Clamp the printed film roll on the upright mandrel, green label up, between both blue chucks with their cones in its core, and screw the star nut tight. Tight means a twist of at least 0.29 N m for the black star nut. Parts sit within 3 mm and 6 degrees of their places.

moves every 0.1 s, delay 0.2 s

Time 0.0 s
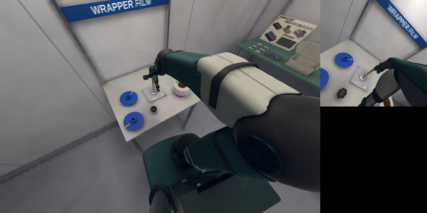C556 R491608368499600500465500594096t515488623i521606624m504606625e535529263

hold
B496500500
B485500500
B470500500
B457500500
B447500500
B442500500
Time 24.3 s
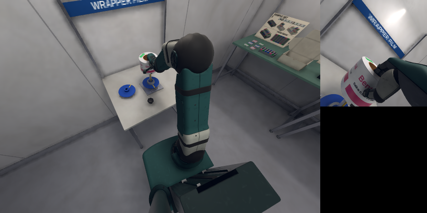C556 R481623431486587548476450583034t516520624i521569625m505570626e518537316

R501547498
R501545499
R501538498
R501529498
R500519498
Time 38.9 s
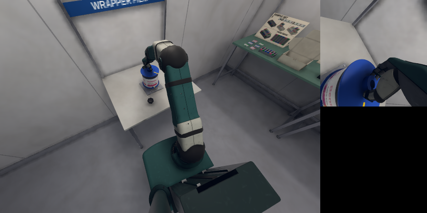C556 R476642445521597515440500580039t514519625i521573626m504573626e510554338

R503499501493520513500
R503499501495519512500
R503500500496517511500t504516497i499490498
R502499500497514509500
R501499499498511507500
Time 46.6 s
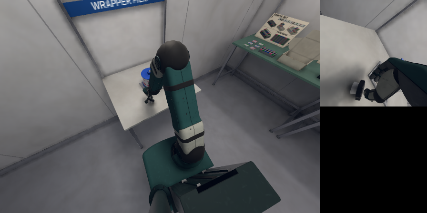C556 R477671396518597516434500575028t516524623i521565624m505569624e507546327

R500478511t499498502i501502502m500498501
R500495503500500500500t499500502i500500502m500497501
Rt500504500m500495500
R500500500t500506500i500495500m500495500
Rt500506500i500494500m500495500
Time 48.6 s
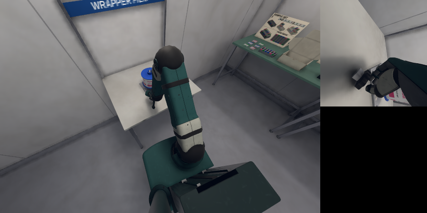C556 R483683402529585544416500554012t515534624i521560625m504561625e506553336

R494497490500498500500
R495496490500498500500
R495495490500498500500
R495496491500498500500
R495497491500498500500
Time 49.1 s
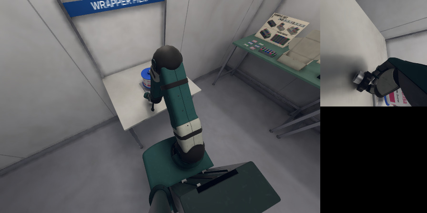C556 R480682397527585546414500551012t515534624i521560625m504561625e504552334

R494498490500498500500
R494499489500498500500
R494499489499498500500
R494499490
R496495494495504504500
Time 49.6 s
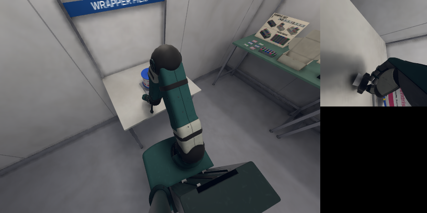C556 R477680391525585547412500548012t515534624i521560625m504561625e503550331

R498490499491511507500
R500487502488515509500
R501487504487517510500
R501489504488516508500
R501491503491512506500
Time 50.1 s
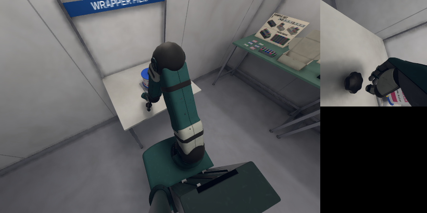C556 R475676389521594527423498564012t515534624i521560625m504561625e506545326

R501494502495507504500
hold
hold
R500500500500500500500
R500500500
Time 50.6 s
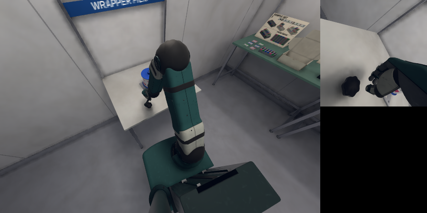C556 R476673390517597517431500573012t515534624i521560625m504561625e507544324

R500501500t500490500i500509500m500509500
R500502498t500479500i500521500m500517500
R499503496500499500500t500471500i500528500m500524500
R499503495m500520500
R499503496m500514500
R499503496500499500500i500504500
R499503496
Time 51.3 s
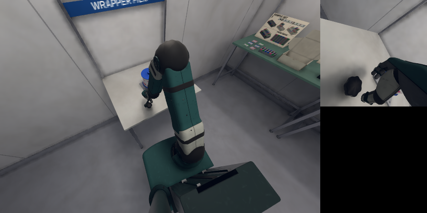C556 R475674388517597517431500572066t515506625i521588626m504585626e506544325

R499503496
R499502496
R499502496500499500500
R499503496
R500503495
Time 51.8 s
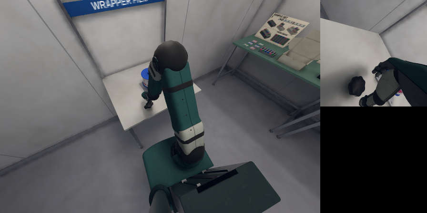C556 R475676386517597517430500572072t515503624i521591626m504590626e506545325

R500503495
R499503496500499500500
R499503496
R499503496
R499502497
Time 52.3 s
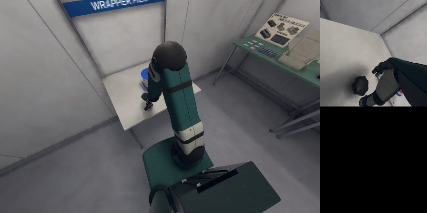C556 R474677384517597517429500571072t515503624i521591626m504590626e505545325

R500501498
hold
hold
R500508500t500503500i500497500m500497500
R500516500t500505500i500496500m500495500
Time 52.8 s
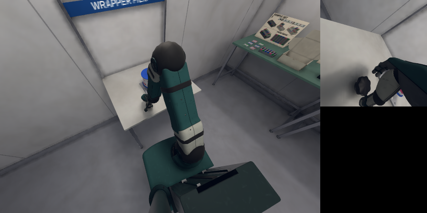C556 R474678383517597517429500570072t515503624i521591626m504590626e505545325

R499519500i500496500
R500517499t500504500i500496500m500495500
R500510499t500504500i500496500m500495500
R500503500t500504500i500496500m500495500
Rt500504500i500496500m500495500
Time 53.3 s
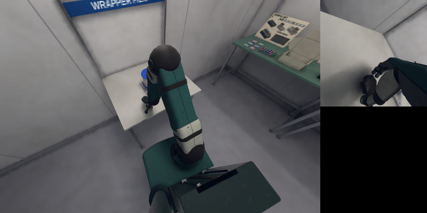C556 R474686382517597517429500570062t515508624i521585626m504584626e502551331

Rt500504500i500495500m500495500
Rt500504500i500495500m500494500
Rt500504500i500495500m500499500
Rt500499500i500495500
Rt500505500i500497500m500497499
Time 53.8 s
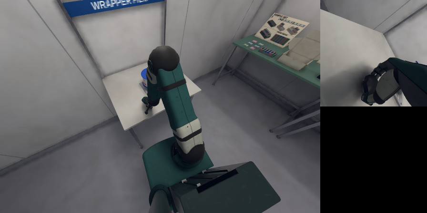C556 R474686382517597517429500570052t515512625i521580626m504578626e501551331

Rt500512499i500494499m500495499
R500499500t501518497i500491498m500494498
R500495500t501517498
R500491500t501518497i500490498m500493498
R500488500t501517498m500492499
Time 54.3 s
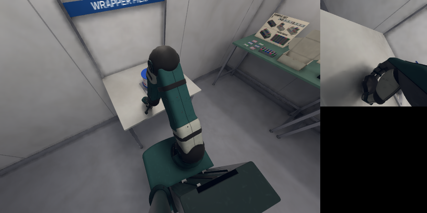C556 R474686382517597517429500570049t515514624i521577625m504577625e502551331

R500488500
R500493500
hold
hold
R500493506
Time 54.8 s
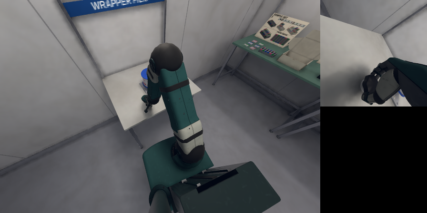C556 R474681382517597517429500570048t515513624i521577625m504576626e503547328

R500485513500501500500
R501474521500502500500
R501465528500503500500
R501458535500504500500
R502455539500504500500
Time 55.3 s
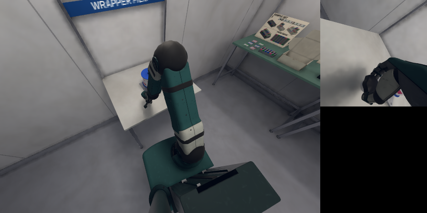C556 R474671391517597517431500572048t515513625i522577625m504576626e507543324

R502454540500504500500
R502453540501504500500
R502453540501503500500
R502455541500503500500
R502461546500503500500
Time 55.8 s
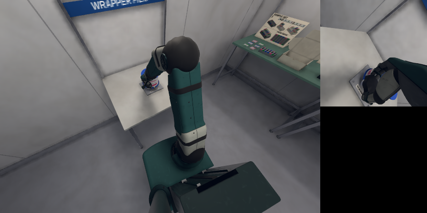C556 R475649410518597516436500577048t515513625i522577625m504576626e512540320

R502470550501503500500
R503483552501503500500
R503494548501503500500
R502501537501502500500
R501504525501502500500
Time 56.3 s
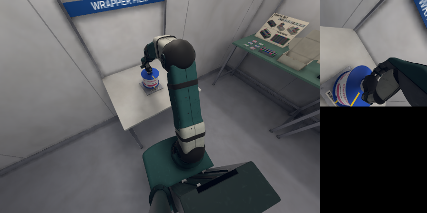C556 R476633435520597514440500580048t515513625i522577625m504576626e512545328

R501503512
hold
hold
hold
R499505500500500500500
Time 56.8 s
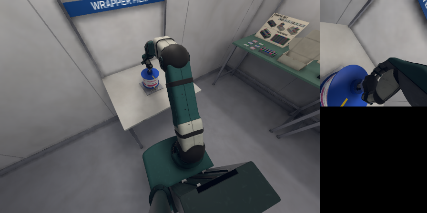C556 R476634445520597514442500582048t515513625i522577625m504576626e511552337

R499510501
R499511501
R500509500
R501505500498505503500
R501501501496510507500
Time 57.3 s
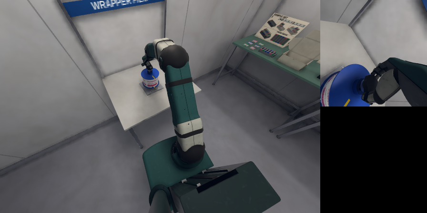C556 R476638445520597514442500582048t515513625i522577625m504576626e510554338

R503500502494517511500
R504500502493523515500
R504500502494526518500
R505500501495527518500
R504500500496524517500
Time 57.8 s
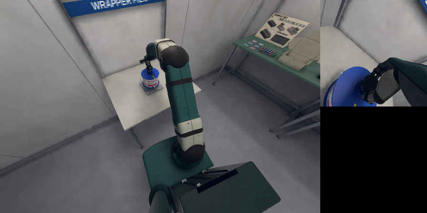C556 R476639445503600502468499595048t515514625i522577625m504577626e511555339

R504500500498520515500
R503498499499515511500
R502496499500509507500
R501496499500504504500
hold
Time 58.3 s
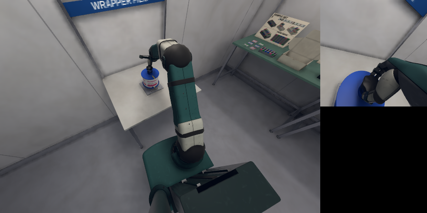C556 R477639445476597501504500600048t516514625i522577625m504577626e513553338

R501497500500500500500
hold
R498498501500499499500t501513498i499493499m501494498
R488500506500494497500t500504500i499498500m500498500
R477503514500489494500t500499500i500501500m500501500
R475505529500488493500t502499500i501506500m500504500
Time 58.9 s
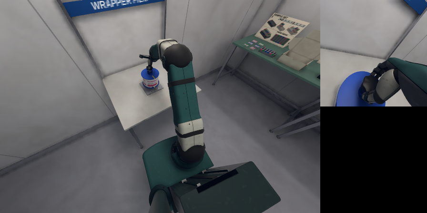C556 R475639446476597501503500600049t514512624i521574625m504576625e512554339

R484506542500490492500t501499500i501508500m500507500
R508504539501492492500t498498500i500509500m500510500
R528502526502494492500t495499500m500507500
R535501500502494493500t490497500
R529501476502493493500t489493499
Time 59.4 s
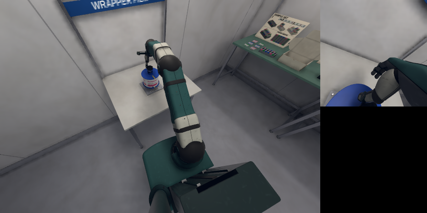C556 R473640461489599498488501599059t523510625i522584625m504584626e509569349

R506501461502490493500t493490499
R483500459502488495500t499491499
R466501477501490497500t502493499
R458501499500492499500t506497500
R468501522t507502501
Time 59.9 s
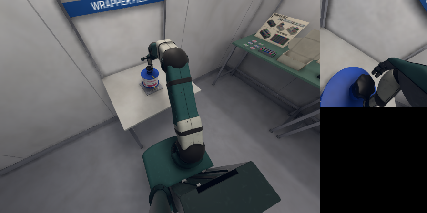C556 R477640449499600501473499596067t508504623i522586625m504586625e511558343

R485501539500499500500t506507501
R512502538500503500500t499510500
R534502525500505500500t493510500
R542501498501505500500t491504500
R534502474t488495500
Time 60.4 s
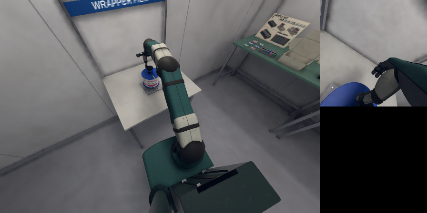C556 R474640462500600499474501597058t525513624i522586625m504586625e509572351

R507501460501498499500t492491500
R482500461500495499500t495491500
R464501479500494500500t501492500
R457501501500494500500t506496501
R468501524t509502501
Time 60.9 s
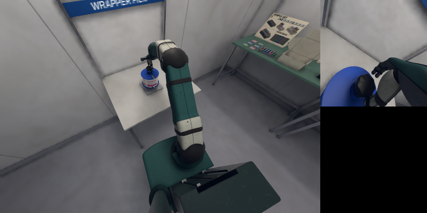C556 R476641449500600500473500596066t506505623i522586625m504586625e511558343

R488502541500500500500t506508501
R517502537500503500500t500511500
R537502522501505500500t494510500
R542502496501505500500t491504500
R531503472t488495500
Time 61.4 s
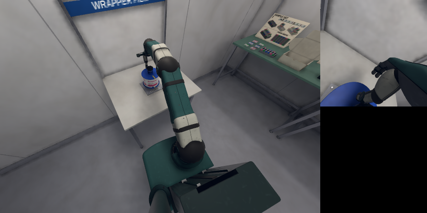C556 R472640461500600499473501596060t526511624i522586625m504586625e508572350

R504501460501498499500t493491500
R480500462501495499500t496490500
R463501482500493499500t503491500
R457501504499494500500t508496501
R470501527500497500500t509502501
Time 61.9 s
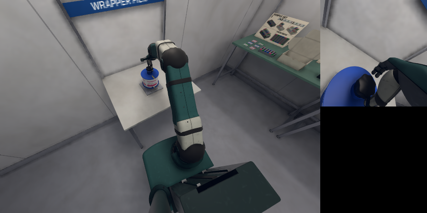C556 R476641448500600500472500596066t506505623i522586625m504586625e511558343

R492502542500500500500t505507501
R520502536500504500500t499509501
R538502519501506500500t493509500
R541501493501504500500t487503500
R529502470501502499500t488494499
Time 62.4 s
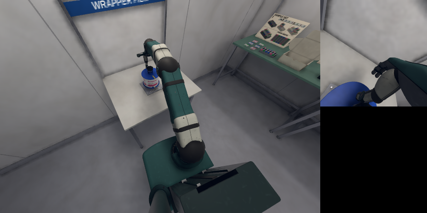C556 R473641462500600499473501596060t527511625i522586625m504587625e508572351

R502501460501498499500t493490499
R477500464501494499500t498491500
R462501484500493500500t503492500
R458501507500494500500t508497501
R472502529500497500500t508503501
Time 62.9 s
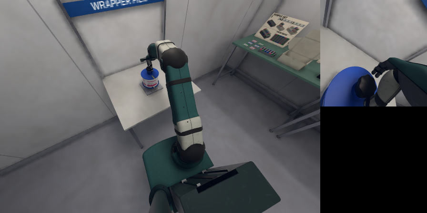C556 R475641448500600500472500596067t506504623i522586625m504586625e511558343

R495502542500501500500t504508501
R522502534500504500500t498510500
R539501517501505500500t492511500
R541501491501504500500t485505500
R528503468t487493500
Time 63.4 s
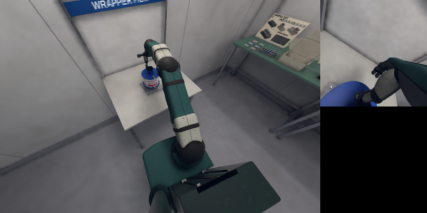C556 R473641462500600499473500596059t530512624i522586625m504587625e508572351

R498500460501497499500t492490500
R473499465500493499500t496492500
R459501486500489497500t502493500
R455501509502487495500t508498501
R469501529503488494500t510504501
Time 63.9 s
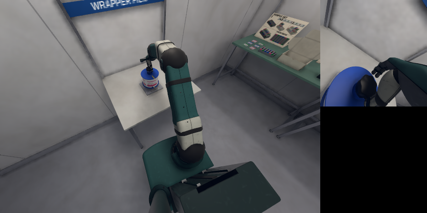C556 R475642448501600500470500595067t505504623i522586625m504587625e511558343

R488501541504490493500t512513502
R517503534504493493500t500517501
R537501515504495493500t494514500
R538499486504493493500t487503500
R524500463505491493500t489491500
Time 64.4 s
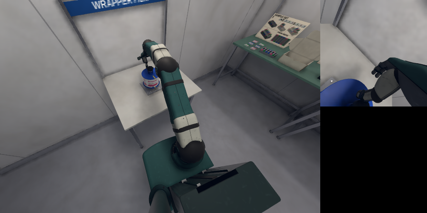C556 R472642461512599506455500589055t527516624i522586625m504587625e507572350

R501499456505488493500t494488500
R486498463504487493500t498490500
R488499480502491496500t500493500
Rt503497500
hold
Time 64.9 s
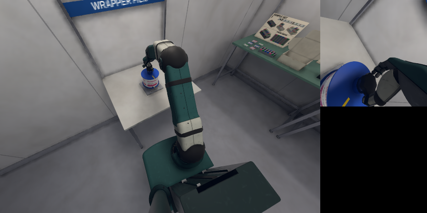C556 R476641446521596517440500580063t511508624i522586625m504587625e510555340

Rt503501501
hold
Rt501501500
Rt501504500i500494501m500495500
hold
Rt500505500m500495500
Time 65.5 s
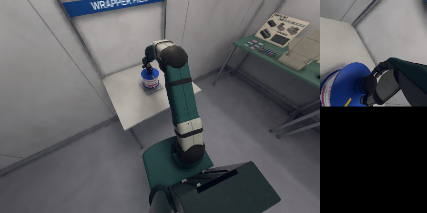C556 R476641445522596517439500579064t515507625i522586625m504586625e510554338

Rt500504500i500495500m500495500
Rt500504500i500494500m500495500
Rt500499500m500495500
Ri500499500m500495500
Rm500495500
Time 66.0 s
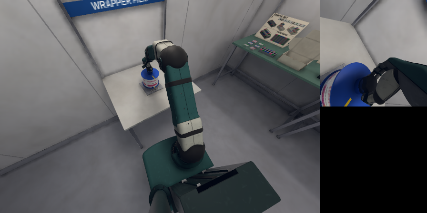C556 R476641445522596517439500579052t515512625i522578626m504579625e510554338

Rt500510499i499493498m500498499
Rt502526496i499482496m500493498
R501500499499502501500t503540489i499473492m500487495
R501500500497507504500t504543487i499471491m501485495
R501500501495512508500i499469491m501484495
R503499502494518512500t505542487
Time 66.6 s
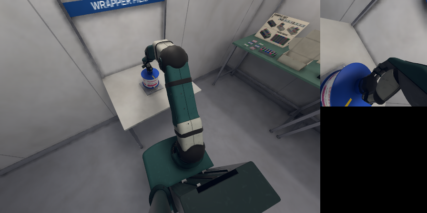C556 R476641445521597515441500580047t515514624i522576625m504576625e510554338

R504499502493521514500t508543486
R505500502493522515500t511543486i497472491
R507500502495523515500t515543486
R507500501496523516500t518543486m499483496
R508500501497524517500t521543486
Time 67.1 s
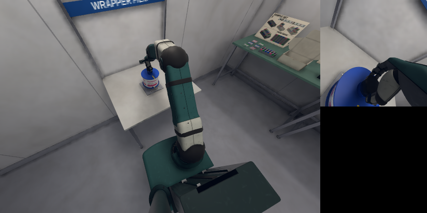C556 R475641445500600501471499596045t504515623i524573625m505576625e511555340

R508501500498524517500
R509501500500523518500t526542487i496473491m499481495
R510502499501523519500t530542486m499480494
R511503499502521518500
R509504499502516514500t532541486i496472490
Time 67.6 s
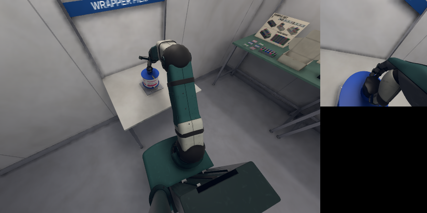C556 R475640445470595504510499599043t498518622i524573626m504578626e512553338

R508504499502511510500
R509504500501507506500
Rt520540485m500478493
Rt495534488m501482496
Rt488509498i499478492
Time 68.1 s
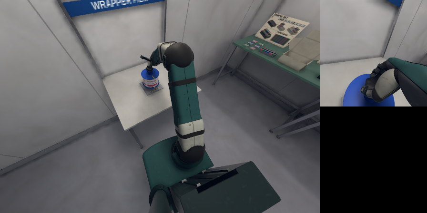C556 R476640446455588514528499596025t531533620i521570625m503576625e514551335

Rt490496505
Rt495494504
Rm501489497
hold
hold
R506503492498500499500t495494504
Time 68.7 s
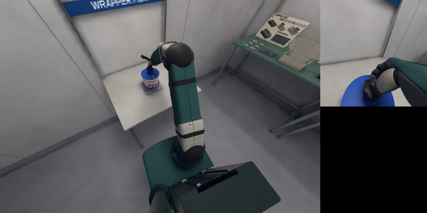C556 R476640446455588515529499596000t523556612i522565624m504571624e514551335

R500504497498497497500t495489506i498485494m500492497
R493505504497494494500t494477510i499500499m500502500
R487506515497492493500t493457513i499517501m500513501
R486508525497492492500t494455512i500524502m500517502
R493511529497493492500t493454508
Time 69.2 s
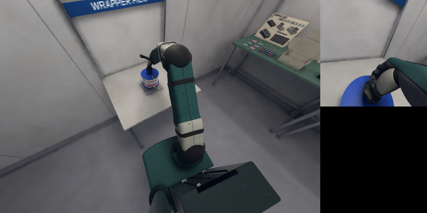C556 R473639451460591510522499598008t521547616i521566624m504573624e511556341

R506507526498494492500t491462500
R519500518500494492500t491476497
R525500510500494492500t488486497
R526500497500494492500t481495499
R524502484500492492500t473499500
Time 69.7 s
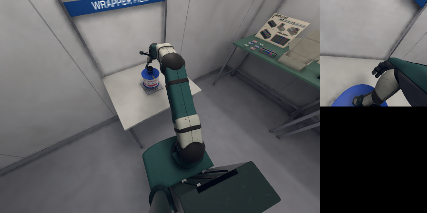C556 R476642462472596503512501599076t533495622i521586625m504586625e512566348

R514503474500489491500t462497501
R502502467500485490500t450491502
R482512467500481489500t452492500
R466515480502480489500t473504498
R461503490503479490500t503508502
